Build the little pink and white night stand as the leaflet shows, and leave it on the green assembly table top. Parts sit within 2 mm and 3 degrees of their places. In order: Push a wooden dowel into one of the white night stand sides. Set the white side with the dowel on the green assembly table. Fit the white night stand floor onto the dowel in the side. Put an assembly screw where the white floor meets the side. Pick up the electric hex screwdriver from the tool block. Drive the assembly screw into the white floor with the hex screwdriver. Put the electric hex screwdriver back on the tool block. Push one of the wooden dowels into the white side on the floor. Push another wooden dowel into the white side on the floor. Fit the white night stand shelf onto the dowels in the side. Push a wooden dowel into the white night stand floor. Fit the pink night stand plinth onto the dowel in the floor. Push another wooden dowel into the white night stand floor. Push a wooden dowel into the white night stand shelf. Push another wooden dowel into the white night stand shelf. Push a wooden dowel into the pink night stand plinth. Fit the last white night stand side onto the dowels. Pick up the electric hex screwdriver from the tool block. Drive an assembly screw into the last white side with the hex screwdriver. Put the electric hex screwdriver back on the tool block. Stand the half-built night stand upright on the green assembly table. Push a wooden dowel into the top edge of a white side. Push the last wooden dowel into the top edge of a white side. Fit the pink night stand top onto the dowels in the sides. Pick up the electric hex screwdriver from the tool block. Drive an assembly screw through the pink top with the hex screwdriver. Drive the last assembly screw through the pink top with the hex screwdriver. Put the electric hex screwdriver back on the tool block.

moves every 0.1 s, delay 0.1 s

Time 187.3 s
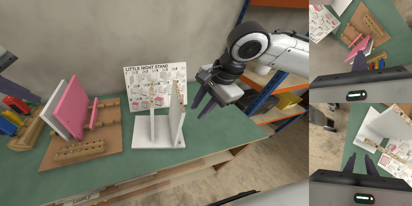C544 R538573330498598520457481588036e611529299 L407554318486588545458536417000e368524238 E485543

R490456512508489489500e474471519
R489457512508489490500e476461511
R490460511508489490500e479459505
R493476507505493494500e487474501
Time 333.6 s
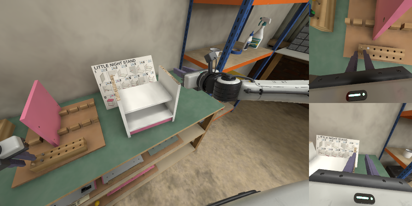C544 R529561379470530590595499532036e619529289 L367621297476594525572500569022e363544209 E485543

R525498479482505492500
R525499478482504492500
R525498478482504493500
R526498478482505493500
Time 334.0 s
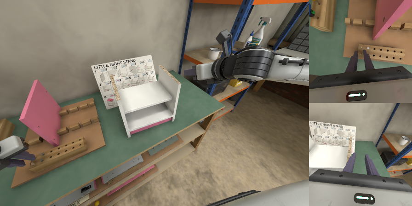C544 R540559369480556580596496527036e623525284 L367620297476594525572500569022e363544209 E485543

R526498478482505492500
R526497478482505492500
R526496478482505492500
R526496477483505493500
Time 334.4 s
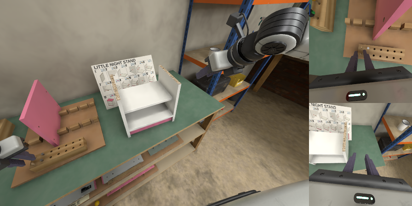C544 R551558359492577564597492523036e622522283 L367620297476594525572500569022e363544209 E485543

R524496479484504493500
R516498487489503495500
R506500495
hold
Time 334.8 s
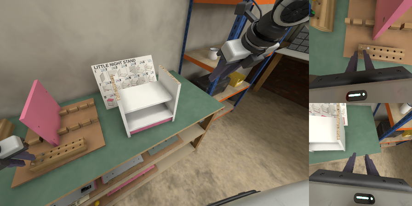C544 R559556352500588548597488520036e621520284 L367620297476594525572500569022e363544209 E485543

hold
hold
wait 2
R501500501
hold
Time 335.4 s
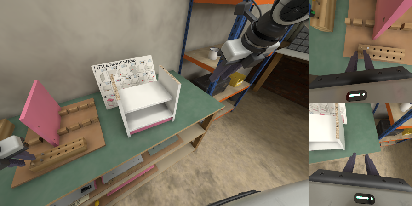C544 R559556352501588548597488520036e621520284 L367620297476594525572500569022e363544209 E485543

hold
hold
L499507500
L499514500
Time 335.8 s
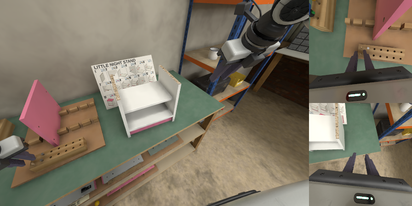C544 R560556352501588548597488520036e621520284 L366621297476594525572500569022e363544209 E485543

L500514500
L500510500
L500505500
hold
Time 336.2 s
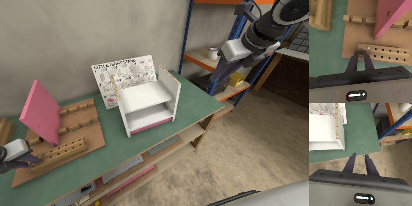C544 R560556352501588548597488520036e621520284 L366626297476594525572500569022e363545210 E485543

hold
L500500500500499500478
hold
hold
hold
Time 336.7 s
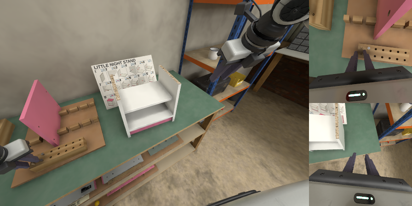C544 R560556352501588548597488520036e621520284 L366626297476594525572500570016e363545210 E485543

hold
hold
L500498500
L500486500
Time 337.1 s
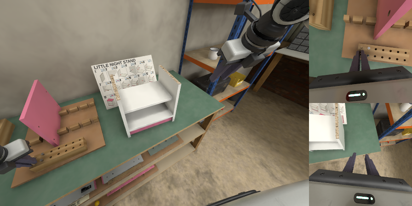C544 R560556352501588548597488520036e621520284 L366626297476594525572500570006e363545210 E485543

L502472502500501500500
L513468514500503500500
R500501500 L525470526499506500500
L532472533499507500500
